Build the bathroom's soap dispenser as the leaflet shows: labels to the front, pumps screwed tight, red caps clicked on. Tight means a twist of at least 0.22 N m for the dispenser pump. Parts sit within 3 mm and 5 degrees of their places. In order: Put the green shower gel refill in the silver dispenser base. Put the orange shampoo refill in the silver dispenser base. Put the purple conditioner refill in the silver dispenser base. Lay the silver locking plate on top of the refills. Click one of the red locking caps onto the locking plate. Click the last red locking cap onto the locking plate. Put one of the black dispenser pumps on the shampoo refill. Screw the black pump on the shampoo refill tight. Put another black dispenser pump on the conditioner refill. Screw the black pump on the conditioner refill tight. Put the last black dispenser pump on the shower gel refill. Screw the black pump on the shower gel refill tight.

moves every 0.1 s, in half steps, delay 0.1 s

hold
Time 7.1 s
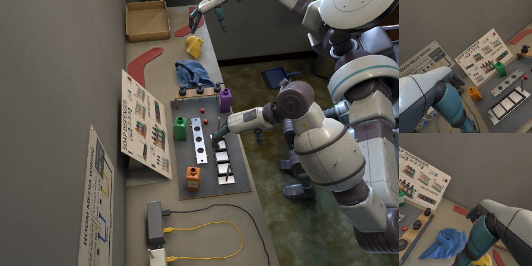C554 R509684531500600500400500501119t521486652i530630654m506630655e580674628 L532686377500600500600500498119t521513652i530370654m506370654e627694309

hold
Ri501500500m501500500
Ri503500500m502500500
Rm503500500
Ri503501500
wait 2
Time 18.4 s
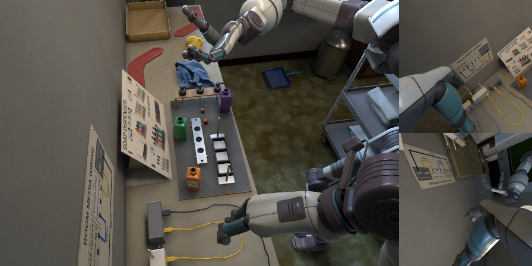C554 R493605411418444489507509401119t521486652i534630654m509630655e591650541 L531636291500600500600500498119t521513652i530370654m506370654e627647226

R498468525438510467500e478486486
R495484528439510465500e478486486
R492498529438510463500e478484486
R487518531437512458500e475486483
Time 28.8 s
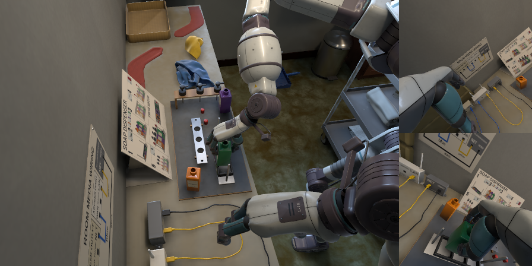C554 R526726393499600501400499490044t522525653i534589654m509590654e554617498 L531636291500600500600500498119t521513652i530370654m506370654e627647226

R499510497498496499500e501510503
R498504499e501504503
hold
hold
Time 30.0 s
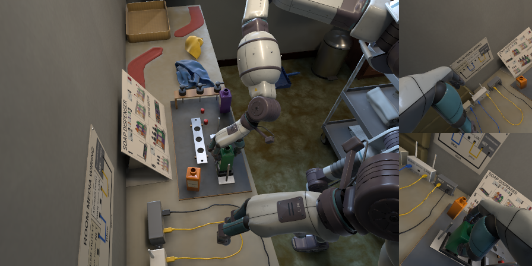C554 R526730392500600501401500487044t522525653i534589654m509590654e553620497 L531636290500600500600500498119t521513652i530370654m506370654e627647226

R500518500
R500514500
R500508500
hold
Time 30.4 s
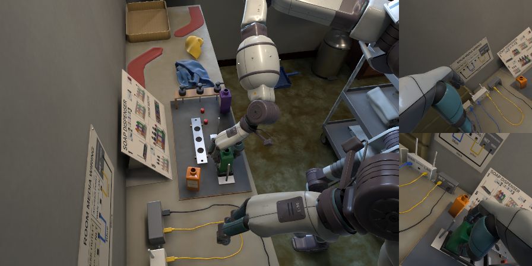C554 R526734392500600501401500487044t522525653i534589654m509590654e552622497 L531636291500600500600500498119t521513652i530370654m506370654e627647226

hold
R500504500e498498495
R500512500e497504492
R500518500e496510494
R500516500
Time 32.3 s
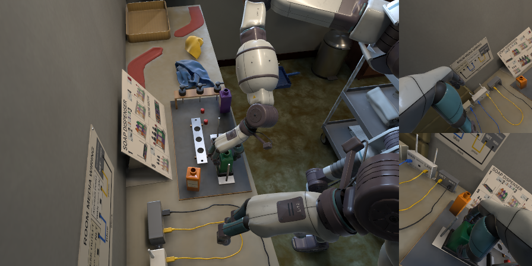C554 R526738392500600501401500487053t522521653i534594655m510594654e552625496 L531636291500600500600500498119t521513652i530370654m506370654e627647226

Rt500498500i499503500
Rm499500500
hold
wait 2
R500488500
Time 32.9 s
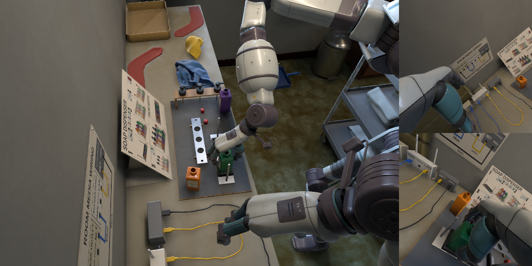C554 R526737392500600501401500487061t521517653i533598655m509599654e552625496 L531636291500600500600500498119t521513652i530370654m506370654e627647226

R500470500
R500442500e507456503
R496424498500502500500e509442504
R482420490500504500500e507440499
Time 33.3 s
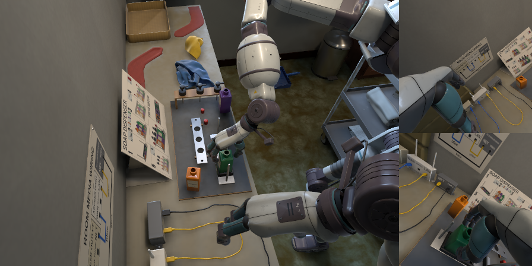C554 R525727392500600501401500487060t521517653i533598655m509599654e553617497 L531636291500600500600500498119t521513652i530370654m506370654e627647226

R466434479501508498500t500498500i500502500m500501500e498456480
R439456463501514498500t500495500i500505500m500505500e485474459
R418478452500518500500t500494500i500506500e476494440
R405494447500522500500t500496500m500504500e471508431
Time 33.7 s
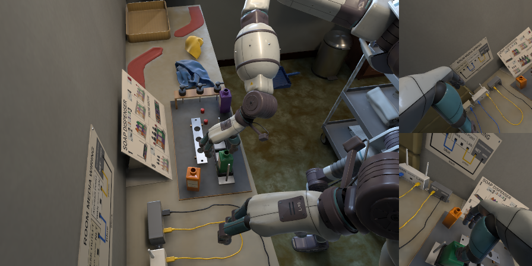C554 R515718386501600501400501496068t521514653i533602655m509602654e551612490 L531636291500600500600500498119t521513652i530370654m506370654e627647226

R402498445499522502500e471510425
R415506451499520502500e474516428
R430508460498516504500e480516439
R456512475499510502500e487518460
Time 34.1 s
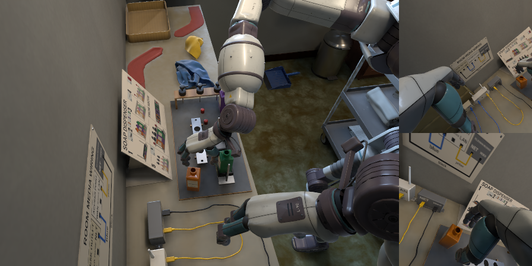C554 R499718377501600501400501509071t521512653i533604655m509604654e547614479 L531636290500600500600500498119t521513652i530370654m506370654e627647226

R477514488499506502500
R491508496
hold
hold
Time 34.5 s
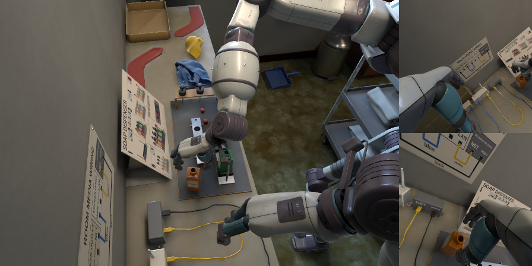C554 R494720374500600500401500513071t521512653i533604655m509604654e545616473 L531636291500600500600500498119t521513652i530370654m506370654e627647226

hold
R500502500
hold
hold
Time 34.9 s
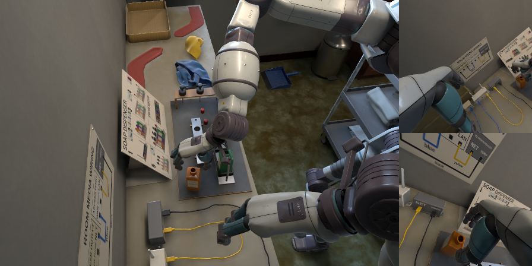C554 R494720374500600500401500512071t521512653i533604655m509604654e545617474 L531636291500600500600500498119t521513652i530370654m506370654e627647226

R499502502
hold
hold
hold
R500500500500490500500
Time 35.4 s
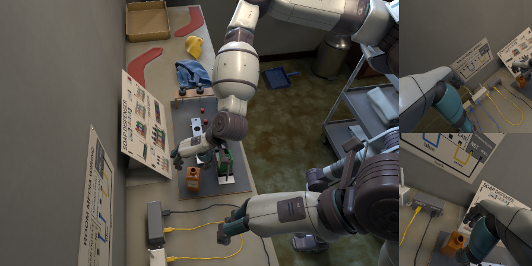C554 R494720374500600500401500512071t521512653i533604655m509604654e545617474 L531636291500600500600500498119t521513652i530370654m506370654e627647226

R500500500500478500500
R500498500500458500500e510488533
R500498500498440499500
R500498500497426501500e519484554
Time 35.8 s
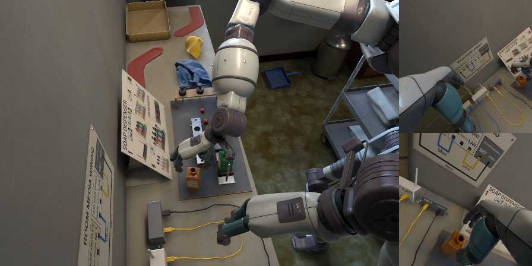C554 R494720374500600501401500486071t521512653i533604655m509604654e546615479 L531636290500600500600500498119t521513652i530370654m506370654e627647226

R499498502497420501500
R500496500498422499500e516468533
R501500498496426498500
R499498497496436498500e506444485
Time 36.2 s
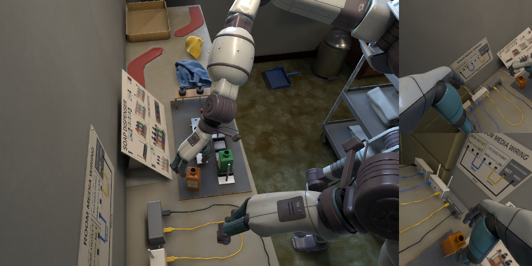C554 R494720374500600501419501442071t521512653i533604655m509604654e549612485 L531636291500600500600500498119t521513652i530370654m506370654e627647226

R498498499496452498500e503440468
R498494499498462499500
R500498500498466499500
R498498499498466499500e499542528
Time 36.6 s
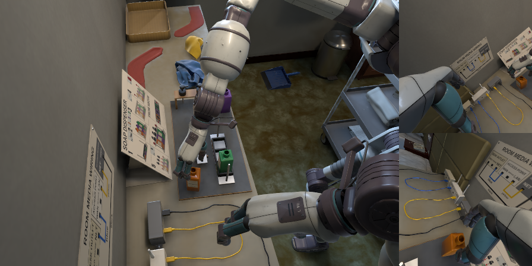C554 R495720374500600500446500416071t521512653i533604655m509604654e550601481 L531636290500600500600500498119t521513652i530370654m506370654e627647226

R498500499500464500500e499598558
R499502502500458500500e502632566
R497498501498454499500e506634553
R499498502498458499500e506616533
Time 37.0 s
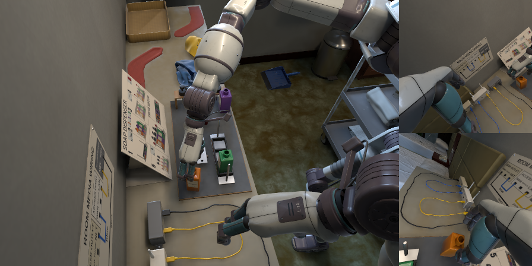C554 R494720374500600501467500406071t521512653i533604655m509604654e550616489 L531636291500600500600500498119t521513652i530370654m506370654e627647226

R502502501498466499500
R500500500500480500500
R499498497
hold
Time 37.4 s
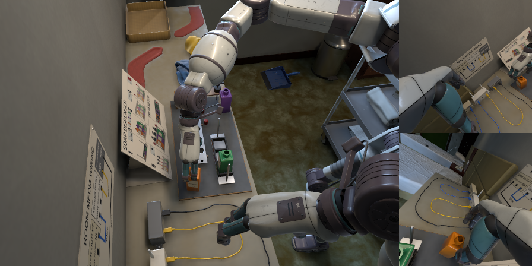C554 R494720374500600500487500401071t521512653i533604655m509604654e550633493 L531636291500600500600500498119t521513652i530370654m506370654e627647226

hold
hold
R499510502500498500500
R499522502500496500500
R500544500500496500500
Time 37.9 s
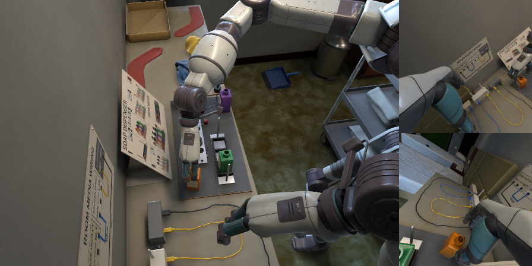C554 R494721374500600500488500401071t521512653i533604655m509604654e550635493 L531636291500600500600500498119t521513652i530370654m506370654e627647226

R498558499t500503500i500498500m500498500
R500570500500498500500t500502500i501500500m501500500e500540489
R499568502t500508500i500497500m500497500e500536489
R500554500t500502500i500499500m500499500e499530491
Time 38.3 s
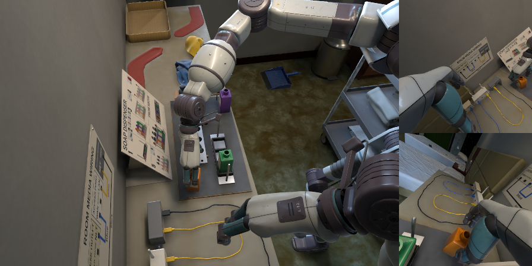C554 R494733374500600500490500401069t521514653i534603655m509603654e550643491 L531636291500600500600500498119t521513652i530370654m506370654e627647226

R502540501t500502500e501524494
R500520500t500509499i500494499m500495499
Rt500499500i500499500m500499500
Rt500502500i500498500m500498500
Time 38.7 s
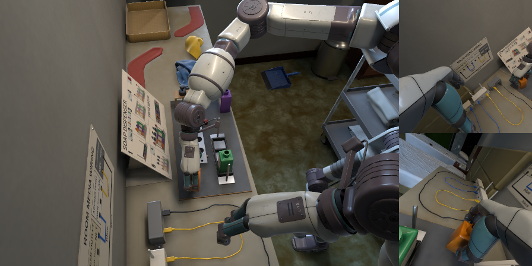C554 R494739374500600500490500401062t521518653i534601654m509601654e550646490 L531636291500600500600500498119t521513652i530370654m506370654e627647226

Ri500499501m500499501
Rt500504500i500495500m500495500
Ri500495500
Rt500504501i500495500m500495500
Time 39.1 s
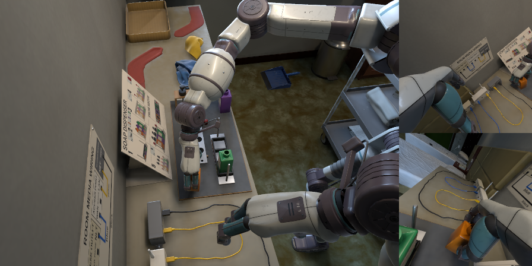C554 R494740374500600500490500401055t521521653i534597655m509597655e550646490 L531636291500600500600500498119t521513652i530370654m506370654e627647226

Rt500503500i500495500m500495500
Rt500503500i500495500m500495500
Rt500499500i500495500m500495500
Rt500504499i500497499m500498499
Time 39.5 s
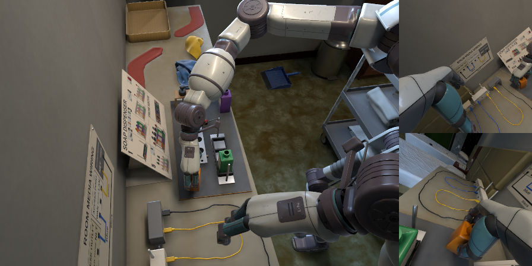C554 R494740374500600500490500401048t521524653i534592655m509592655e550646490 L531636291500600500600500498119t521513652i530370654m506370654e627647226

Rt501516497i499493498m500494498
Rt502529493i499488497m500489496
Rt503531492i499486497m500487496
Ri499485497m499486496
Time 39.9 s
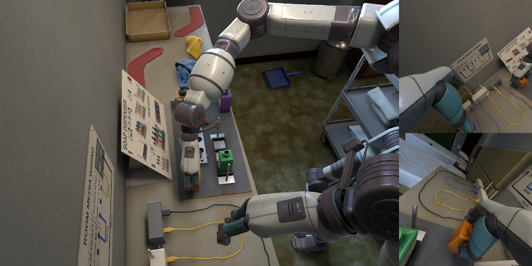C554 R494740374500600500490500401044t522526653i534591654m509591654e550646490 L531636291500600500600500498119t521513652i530370654m506370654e627647226

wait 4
R501498498
R501496498
hold
hold
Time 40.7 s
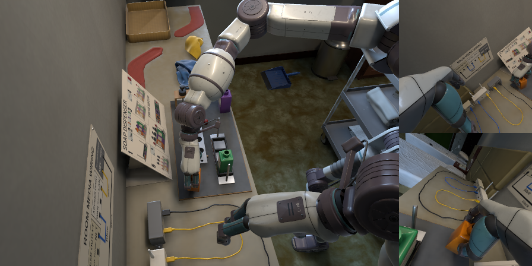C554 R494740374500600500490500401044t522526653i534590654m509590654e550646490 L531636291500600500600500498119t521513652i530370654m506370654e627647226

hold
R500484500
R500468500
R500438500e500462511
R500412500e501448513
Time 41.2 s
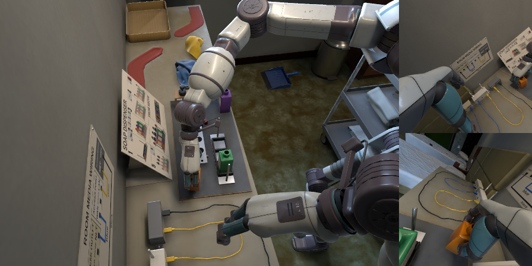C554 R494736374500600500490500401044t522526653i534590654m509590654e550643491 L531636291500600500600500498119t521513652i530370654m506370654e627647226

R500390500e502438516
R503388503500502500500e504436517
R508398512500510500500e512432529
R515412526501520498500e518426538
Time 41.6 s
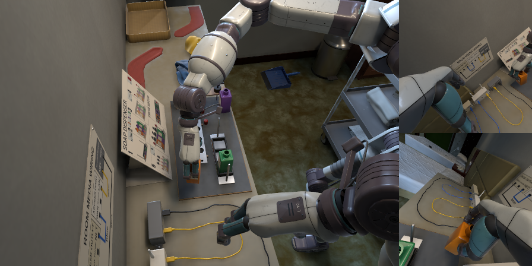C554 R495715374499600500488500401044t522526653i534590654m509590654e551630495 L531637291500600500600500498119t521513652i530370654m506370654e627647226

R525442548501536498500e531420555
R536468563501550498500e541416563
R541484572500556500500
R545490569498554499500e549462569
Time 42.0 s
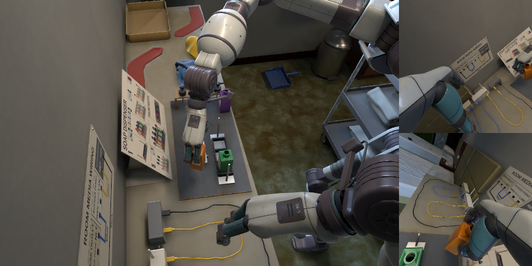C554 R499705382500600501466501406044t522526653i534590654m509590654e556617504 L531636290500600500600500498119t521513652i530370654m506370654e627647226

R542494566498552499500e550520578
R545498573501560498500e554572588
R549500588503570499500e560574589
R554498599502578501500e562548579
